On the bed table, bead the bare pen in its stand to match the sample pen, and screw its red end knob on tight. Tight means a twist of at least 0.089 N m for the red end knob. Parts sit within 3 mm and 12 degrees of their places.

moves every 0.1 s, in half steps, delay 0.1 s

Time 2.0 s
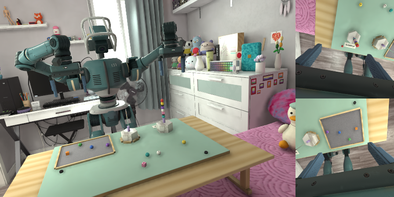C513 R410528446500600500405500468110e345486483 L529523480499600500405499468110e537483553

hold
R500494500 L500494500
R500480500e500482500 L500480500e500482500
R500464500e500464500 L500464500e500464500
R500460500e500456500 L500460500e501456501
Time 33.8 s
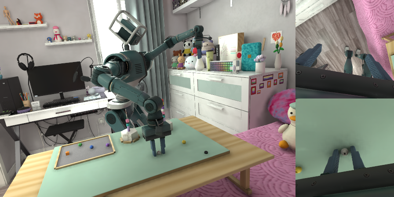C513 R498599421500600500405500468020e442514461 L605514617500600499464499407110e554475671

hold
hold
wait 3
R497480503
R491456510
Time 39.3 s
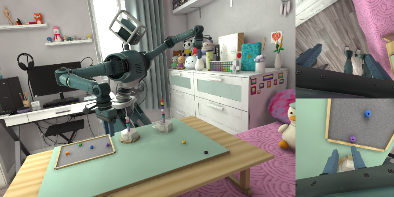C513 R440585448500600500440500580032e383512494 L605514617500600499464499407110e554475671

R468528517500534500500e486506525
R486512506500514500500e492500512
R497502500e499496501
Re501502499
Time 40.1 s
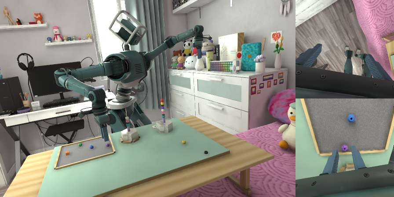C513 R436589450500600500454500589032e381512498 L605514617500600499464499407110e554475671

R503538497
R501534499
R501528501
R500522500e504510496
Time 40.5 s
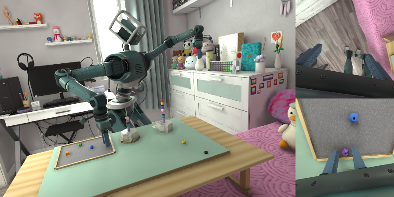C513 R437597450500600500454500589032e383513495 L605514617500600499464499407110e554475671

R500512500
hold
R500504500500498500468
hold
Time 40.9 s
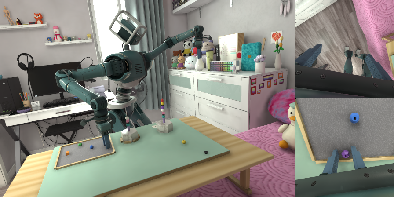C513 R437598450500600500453500588032e383514495 L605514617500600499464499407110e554475671

R500504500500500500500
hold
hold
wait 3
R501480499500496500500
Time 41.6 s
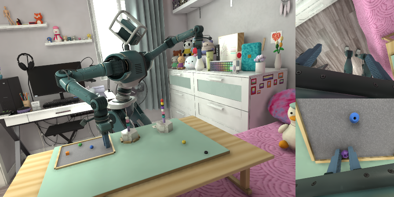C513 R437598450500600500453500588018e383514494 L605514617500600499464499407110e554475671

R501452499500490500500
R500424500500472500500e487484518
R500408503500454500500e488486519 Le500498500
R507402504501440501500e492486512
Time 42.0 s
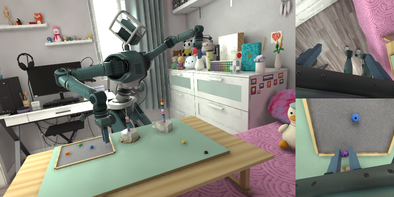C513 R437586450500600499441501581018e381511498 L605514617500600499464499407110e554475670

R517404508501434501500e497482503 Le500496503
R535414518500430500500e505488491
R551420527500428500500e512492481 Le499498499
R562430533500430500500e520496467
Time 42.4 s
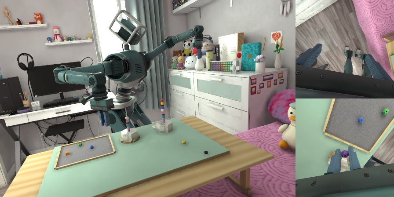C513 R441569452500600500413500549018e381509498 L605514617500600499464499407110e554475671

R568440535501434501500
R574444538500436500500
R571452538501438499500
R558470531501444499500e534506460
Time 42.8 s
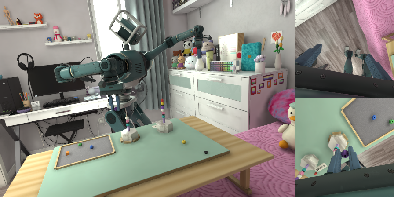C513 R457553461500600499400500495018e388507487 L605514617500600499464499407110e554474671

R541490521501454501500
R520500510500474500500
hold
hold
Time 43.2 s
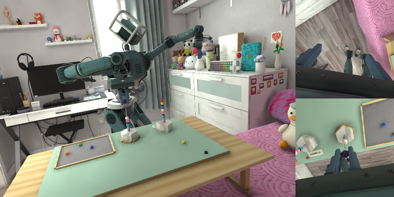C513 R464551464500600500405500468018e392508483 L605514617500600499464499407110e554474671

hold
hold
hold
R500516500
R499530501
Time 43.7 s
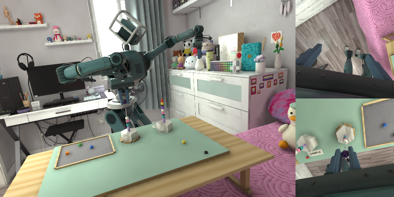C513 R464551464500600500405500468018e392508484 L605514617500600499464499407110e554474671

R499532501
R500526500
R500532497
R499540499
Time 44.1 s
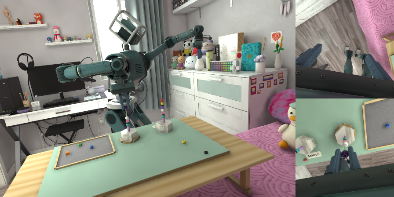C513 R464558465500600500405500468018e391507484 L605514617500600499464499407110e554474671

R500544500
R500542500e501506499
R501526499e501506499
hold
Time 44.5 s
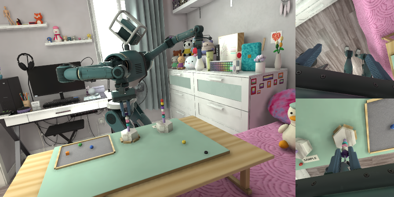C513 R464567464500600500405500468018e391507484 L605514617500600499464499407110e554474671

R500500500
hold
R500500500500500500510
hold
hold
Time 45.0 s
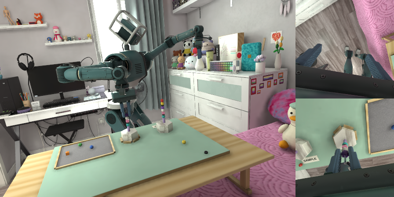C513 R464567464500600500405500468028e391507484 L605514617500600499464499407110e554474671

hold
R500498497
R506488478
R518480457
R537484439499498499500
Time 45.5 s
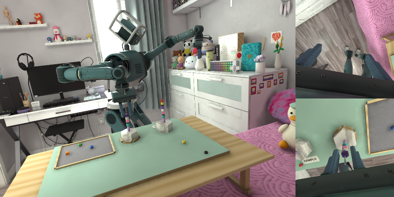C513 R464566463500600500405500468028e392507484 L605514617500600499464499407110e554474671

R555494434496496499500
R572510439493496499500
R584524449491496498500
R588530453490494496500
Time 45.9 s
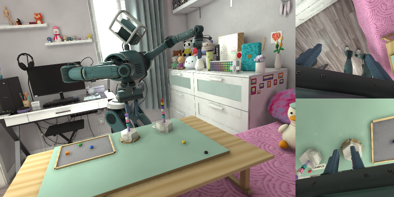C513 R476565449501600497406500466028e403507474 L605514617500600499464499407110e554474671

R591532453490494496500
R590532452490494496500
R591532453490494496500
R590530455490494496500
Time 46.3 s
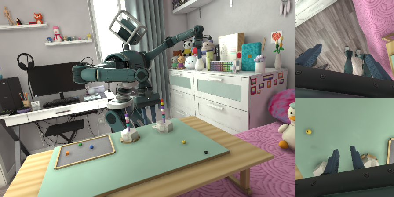C513 R495571439504600491407500462028e421509465 L605514617500600499464499407110e554474671

R593530452488494495500
R591530451488494495500e586510486
R590530452488494495500
R590528452488494495500
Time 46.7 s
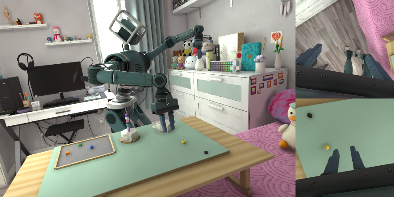C513 R515578430507599485409500458028e440512461 L605514617500600499464499407110e554474671

R588532453490494496500
R591530453491494495500
R591528453490494493500
R576524461491496495500
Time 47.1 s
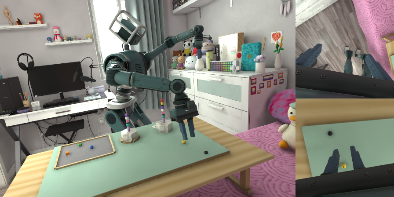C513 R534585420511597479411500454028e461516462 L605514617500600499464499407110e554474671

R555518469493496496500
R530510482
hold
hold
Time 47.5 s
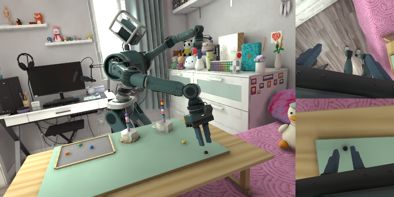C513 R547589413514596475412500452028e477520467 L605514617500600499464499407110e554474671

hold
R500516500
R501532499
R501538499
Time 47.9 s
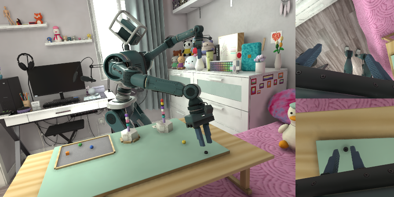C513 R546591413514596475412500452028e478522468 L605514617500600499464499407110e554474671

R500532500
R497526500
R500522500
R501514499
